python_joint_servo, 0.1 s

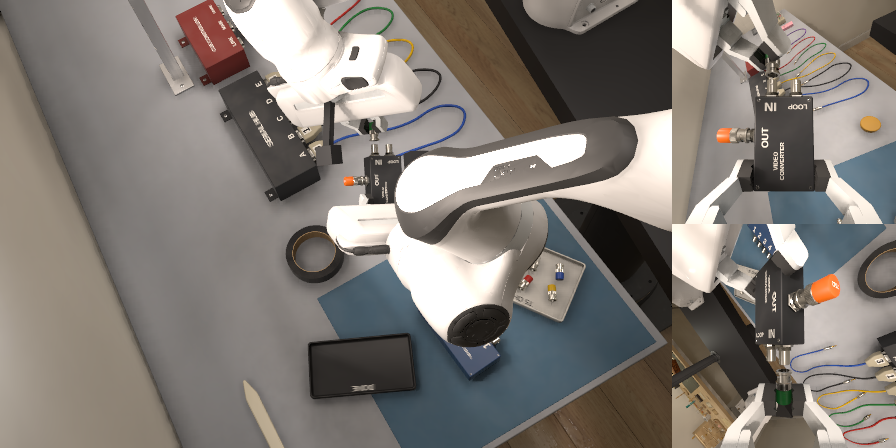R joints 139 -64 -89 102 -38 83 -179, 560 -58 289, -35 26 -90, 75 -49 -44, 13. L joints -9 14 32 125 80 46 28, 576 41 243, 5 -87 -50, -92 15 -37, 48. Camera 689 446 1096, -4 -43 -90, -93 34 -12
right.servo_j([2.428, -1.114, -1.558, 1.775, -0.662, 1.449, -3.125])
right.gripper.move(0.013)
left.servo_j([-0.158, 0.248, 0.564, 2.180, 1.391, 0.801, 0.484])
left.gripper.move(0.048)

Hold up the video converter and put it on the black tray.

right.servo_j([2.441, -1.117, -1.565, 1.766, -0.663, 1.444, -3.122])
right.gripper.move(0.000)
left.servo_j([-0.158, 0.249, 0.564, 2.180, 1.393, 0.802, 0.483])
left.gripper.move(0.038)
